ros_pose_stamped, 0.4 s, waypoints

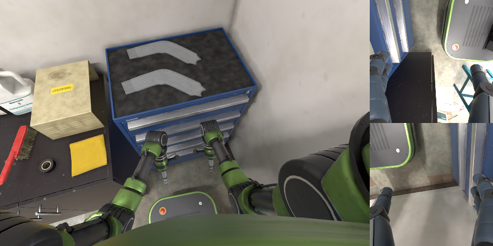R 355 -188 313, 0 0 -100, 100 0 0, 126, tips 0 -75 146, 12 74 147, -12 74 147. L 336 54 339, 0 0 -100, -100 0 0, 126, tips 0 75 145, 12 -74 147, -12 -74 147. Base. Camera 96 -12 1273, 46 -8 -89, -18 -98 0
right_pose: {position: {x: 0.3553, y: -0.1882, z: 0.3128}, orientation: {x: -0.707, y: -0.707, z: 0.000, w: 0.000}}
right_gripper: {position: 0.1261}
right_thumb: {thumb_x: 0.0000, thumb_y: -0.0748, thumb_z: 0.1456}
right_index: {index_x: 0.0115, index_y: 0.0736, index_z: 0.1467}
right_middle: {middle_x: -0.0115, middle_y: 0.0736, middle_z: 0.1467}
left_pose: {position: {x: 0.3355, y: 0.0541, z: 0.3393}, orientation: {x: -0.707, y: 0.707, z: -0.001, w: 0.000}}
left_gripper: {position: 0.1261}
left_thumb: {thumb_x: 0.0000, thumb_y: 0.0752, thumb_z: 0.1454}
left_index: {index_x: 0.0115, index_y: -0.0741, index_z: 0.1465}
left_middle: {middle_x: -0.0115, middle_y: -0.0741, middle_z: 0.1465}
base: {forward: 0.0000, left: 0.0000, turn_left: 0.000}

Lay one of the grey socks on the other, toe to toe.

right_pose: {position: {x: 0.3549, y: -0.1881, z: 0.3441}, orientation: {x: -0.707, y: -0.707, z: 0.000, w: 0.000}}
left_pose: {position: {x: 0.3359, y: 0.0540, z: 0.3702}, orientation: {x: -0.707, y: 0.707, z: -0.001, w: 0.000}}
